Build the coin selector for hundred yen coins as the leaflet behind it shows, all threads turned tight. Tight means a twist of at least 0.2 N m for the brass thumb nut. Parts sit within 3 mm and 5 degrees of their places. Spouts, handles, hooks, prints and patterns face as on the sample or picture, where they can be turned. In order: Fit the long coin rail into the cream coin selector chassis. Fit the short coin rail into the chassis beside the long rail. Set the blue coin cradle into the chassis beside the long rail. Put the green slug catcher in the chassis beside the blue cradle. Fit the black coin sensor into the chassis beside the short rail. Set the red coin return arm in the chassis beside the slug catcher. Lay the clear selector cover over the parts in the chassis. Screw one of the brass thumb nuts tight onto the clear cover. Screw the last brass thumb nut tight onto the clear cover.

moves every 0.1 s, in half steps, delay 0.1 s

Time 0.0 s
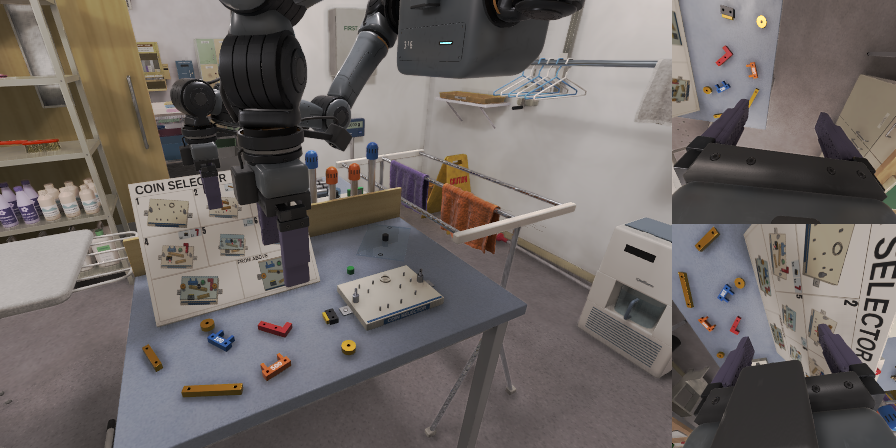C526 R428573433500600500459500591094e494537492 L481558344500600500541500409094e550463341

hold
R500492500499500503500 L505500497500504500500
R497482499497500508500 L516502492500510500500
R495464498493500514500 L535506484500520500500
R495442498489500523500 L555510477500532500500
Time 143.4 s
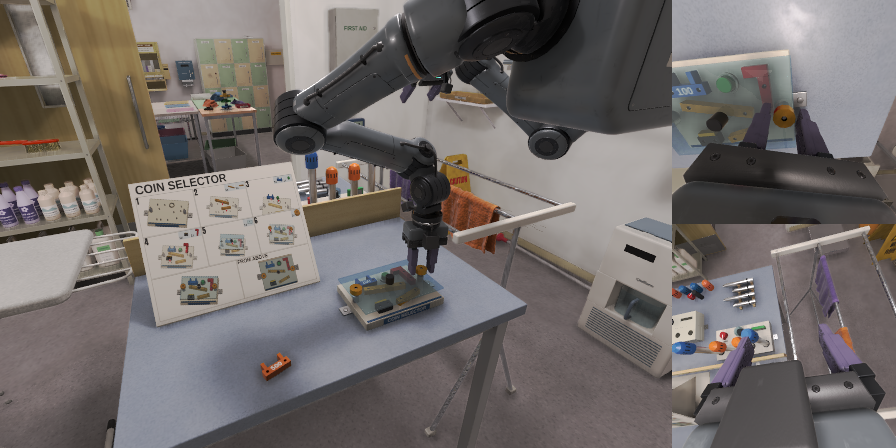C526 R564534544473572564592500539094e642552481 L550624432500600500597500524037e482529416

L500500500500398500500
L500500500500398500500
L500500500500396500500e503512488
L500500500500396500500
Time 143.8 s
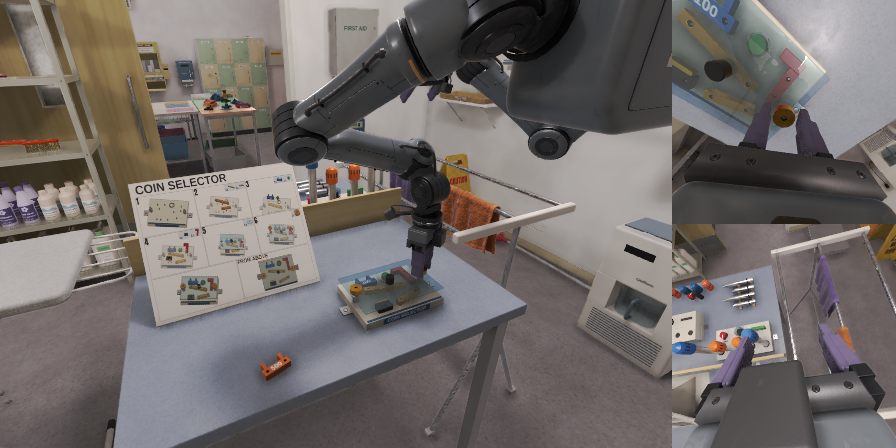C526 R564534544473572564592500539094e642552481 L550624432500600500552500585037e482533411

L501500502500396500500
L500502500500396500500e503500501
L500500500501398502500
L499498503500404500500e502504495
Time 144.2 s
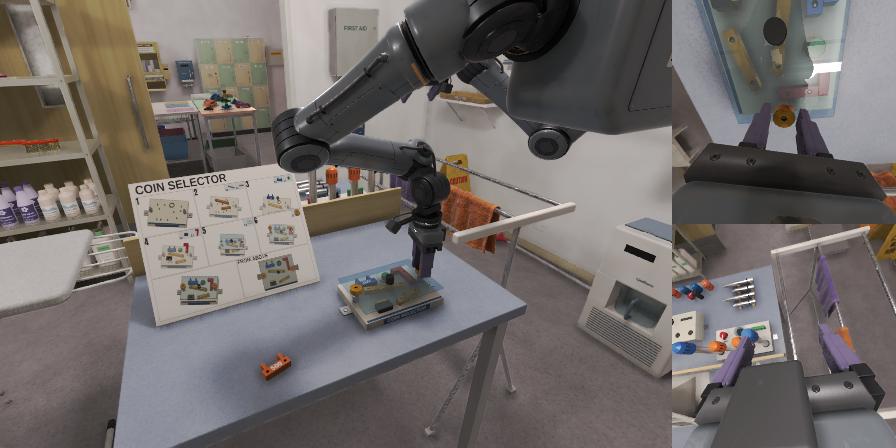C526 R564534544473572564592500539094e642552481 L550624431500600500476500597037e482535409

L502500499500440500500
L499502498500480500500
hold
L500500500500500500463
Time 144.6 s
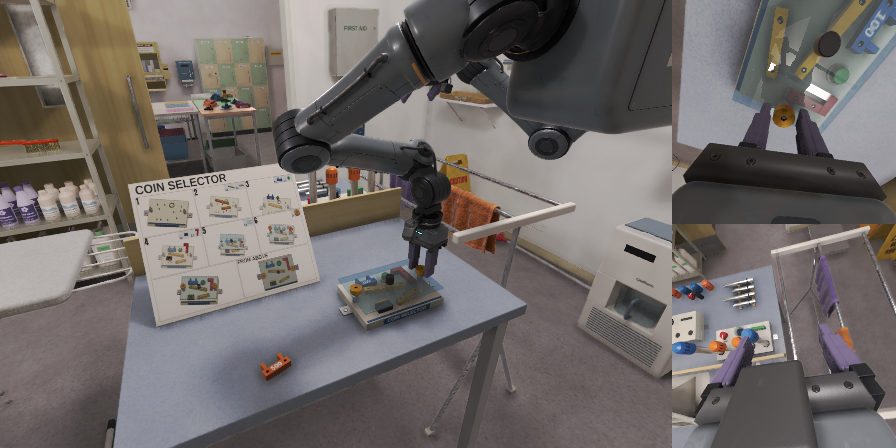C526 R564534544473572564592500539094e642552481 L550624432500600500435500576037e482536408

hold
hold
hold
L500500500500508500500
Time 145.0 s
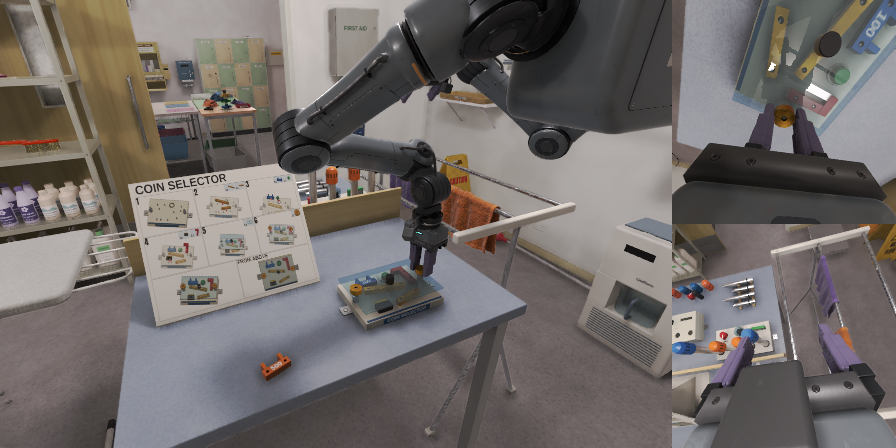C526 R564534544473572564592500539094e642552481 L550624432500600500435500576028e483536408

L500500500500546500500
L500500500500588500500
L500500500500606500500e496482520
L500500500500608500500
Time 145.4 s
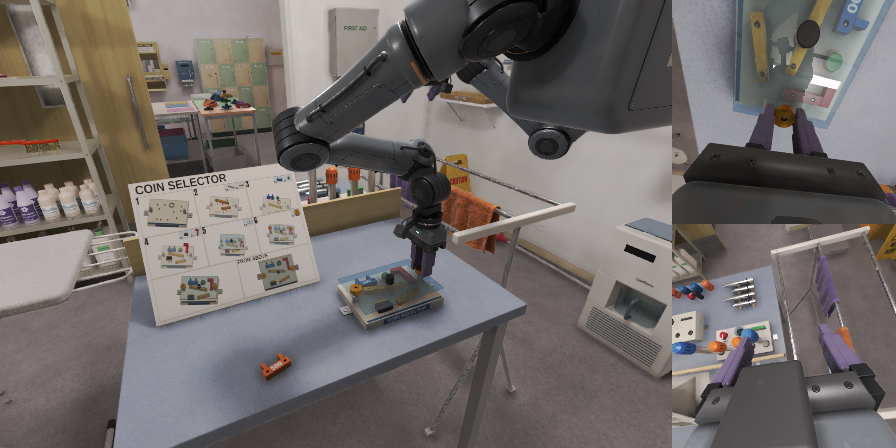C526 R564534544473572564592500539094e642552481 L550624432500600500475500597028e482533411

L498500501500610500500
L498500501500610500500
L498500501500612500500
L498500501501614502500e501480526
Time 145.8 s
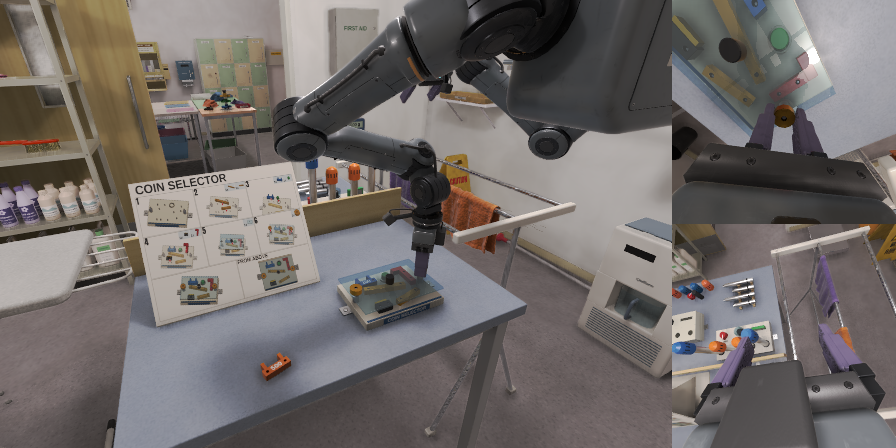C526 R564534544473572564592500539094e642552481 L550624432500600500543500590028e482531413

L500500500501616502500
L500500500500618500500
L500498500500618500500
L500498500498616501500
